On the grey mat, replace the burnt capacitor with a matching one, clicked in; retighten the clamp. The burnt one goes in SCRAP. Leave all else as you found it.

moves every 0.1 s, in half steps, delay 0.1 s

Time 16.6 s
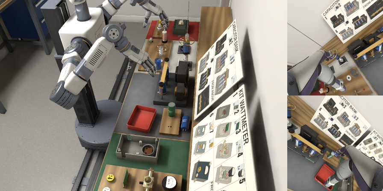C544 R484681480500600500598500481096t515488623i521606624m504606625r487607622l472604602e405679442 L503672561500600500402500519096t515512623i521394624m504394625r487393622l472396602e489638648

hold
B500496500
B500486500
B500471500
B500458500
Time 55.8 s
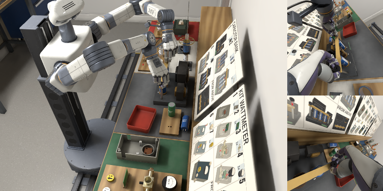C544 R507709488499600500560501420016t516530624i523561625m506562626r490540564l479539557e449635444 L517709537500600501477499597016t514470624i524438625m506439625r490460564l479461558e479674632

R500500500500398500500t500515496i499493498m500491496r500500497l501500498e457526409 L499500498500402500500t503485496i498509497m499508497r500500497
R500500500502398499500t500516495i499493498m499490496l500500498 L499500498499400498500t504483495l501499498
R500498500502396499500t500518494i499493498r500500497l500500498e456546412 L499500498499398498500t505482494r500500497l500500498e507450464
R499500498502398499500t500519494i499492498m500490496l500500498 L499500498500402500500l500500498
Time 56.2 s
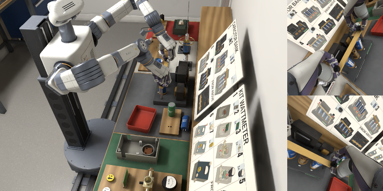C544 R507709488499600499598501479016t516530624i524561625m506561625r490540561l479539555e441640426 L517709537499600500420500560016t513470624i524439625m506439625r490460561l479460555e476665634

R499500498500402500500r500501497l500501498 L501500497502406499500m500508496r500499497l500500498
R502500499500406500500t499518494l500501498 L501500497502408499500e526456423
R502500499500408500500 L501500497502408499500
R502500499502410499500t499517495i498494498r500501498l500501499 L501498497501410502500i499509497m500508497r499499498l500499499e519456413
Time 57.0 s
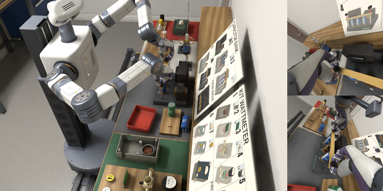C544 R507709488500600499545501589016t516530624i523561625m507561626r490542556l478542551e438664409 L517709538500600499419500441016t513470624i524439625m506439625r490458556l478459552e483649606

R502500499500380500500 L501498497501384502500e477438386
R503500501499374503500 L502500496501378502500e486466395
R503500501499374503500 L502500496501378502500
R503500501499390503500 L502498496500396500500
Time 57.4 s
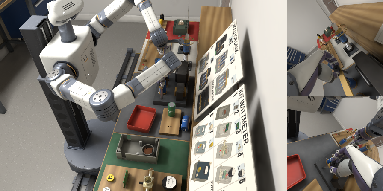C544 R507709487501600500465501594016t516531624i523562625m507561626r490543556l478542551e451672418 L516709537501600500486500401016t514470624i524439625m506439625r490457556l478458551e480639586

R503500501498412501500 L502500496501416502500e510520467
R501500502498426501500 L501500497501430502500e485488452
R501500502497436502500 L501500497499440503500e464462435
R501500502497460502500t498517494m499489495 L503498498498462501500e466466448
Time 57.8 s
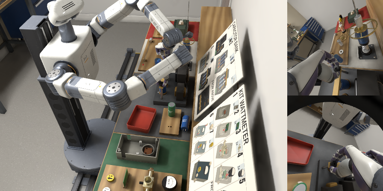C544 R507709487501600502418500558016t516531624i523562625m507562626r490543556l478542551e462674432 L516709537501600501542500409016t514470624i524439625m506440625r490457556l478458551e480640576

hold
R501500502497496499500
L502500499500500500500
hold
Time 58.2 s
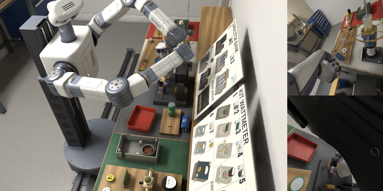C544 R507709487501600501412500547016t516531624i523562625m506561625r490543556l478542551e464674436 L516709537500600500553500415016t515470624i524439625m506439625r490457556l478458551e476636570

hold
Rt497516495 Lt505484495
R501498502498502501500t498508498i500496499m500495498 L502500499498502501500t502492498i499505498m500504498
R501498502498504501500t500499500i500501500m500501500 L502500499498504501500t500501500i500499500m500499500e504504507
R501500502498510501500t500498500i500503500m500502500 L502500499498510501500t500502500i500498500m500498500e507506510
R501500502498520501500t500496500i499504500m500504500 L502500499500520500500t500504500i500496500m500496500e508506516
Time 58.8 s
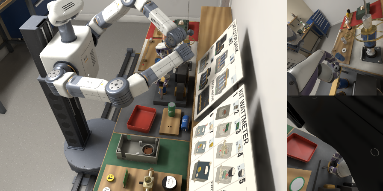C544 R507709487501600501413500549018t517530624i524563625m506563626r490543556l478542551e464674436 L516709537501600500552500414018t514471624i525437625m506438625r490457556l478458551e476636570

R501500502498558501500t499494500i500506500m500507500r500498502l500499502 L502500499500558500500t500506500i500494500m500493500r500502502l500501502e507502529
R500500500498598501500i500506500m500506500r500499504l500499503e452494424 L500500500500596500500t500504500i499494500m500492500r500501504l500501503
R498500497500622500500t499498500i500503500r501497505l501497504 L499500498500618500500i499497500m500495500r500502507l501502506
R496498498500628500500r500499506l501499505e420486404 L496498498500622500500t501500500m500499500l500501504e490482569
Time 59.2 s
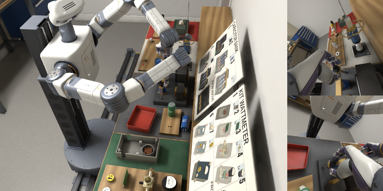C544 R508709488500600499445501583030t516524624i524569625m506569626r490541559l478541553e460674428 L517709537500600499507499400030t514476624i524431625m506430625r490458558l478459553e477636576

R497498499500626500500r500500504 L497498499500620500500r500501503l500500503
R499500503502624499500r500500504l500500503e420464433 L501500502500618500500r500500502l500500502
R499500503502616499500 L502500503500610500500r500500502
R498498501502604499500r500500502l500500502e440434475 L498498501500600500500r500500502
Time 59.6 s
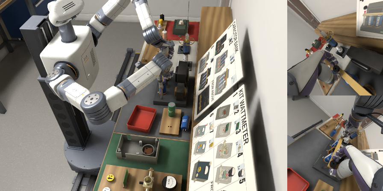C544 R508709487500600499527501596030t515524624i523569625m506570626r490540564l478539558e445669412 L517709537500600500431499428030t515476624i524431625m506430625r490459563l478460558e475633591

R498500501502598499500 L500498500499592498500r500500502l501500501
R498500501502592499500r500500501 L501500502499588498500
R498500501500592500500l501500501 L501502502500588500500r500501501e490532590
R501500502500594500500 L500502500500590500500l500501501
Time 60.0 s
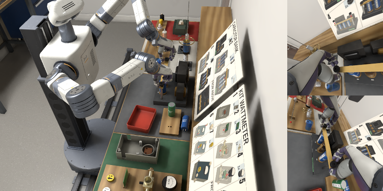C544 R507709487500600500581500559030t515524624i523569625m506570626r490540566l478540559e435657409 L517709537500600500401500484030t515476624i524431625m506431625r490459565l479460559e473636609

R500500500499596498500e508428552 L501500502500592500500
R500500500499598498500 L501502502498594501500
R501498502500596500500e528440575 L501502502498592501500
R503500501500594500500 L501502502498588501500
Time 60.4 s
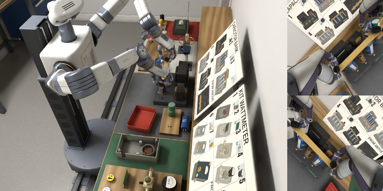C544 R507709488500600500600500497030t515524624i523569625m506570626r490540566l479539560e436643419 L516709537500600500412500547030t515476624i524431625m506431625r490460566l479461560e471645626

R502500499498594501500e537456588 L503500501498588501500
R500500500498596501500 L502500499498592501500e526592526
R500500500498598501500 L502500499498594501500e542614509
R500502500499602503500 L502504503501598502500e551622486
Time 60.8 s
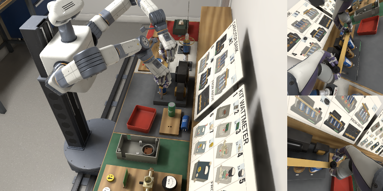C544 R507709487500600500577500437030t515524624i523569625m506570626r490540566l479539560e443634435 L516708537500600500456500590030t515476624i524431625m506431625r490460566l479461560e473658634

R500502500499612503500e551510584 L503504501501606502500
R498502501499602503500 L500502500498598501500e545560449
R498502501498562501500 L501498497498560501500
R498500501 L499500498
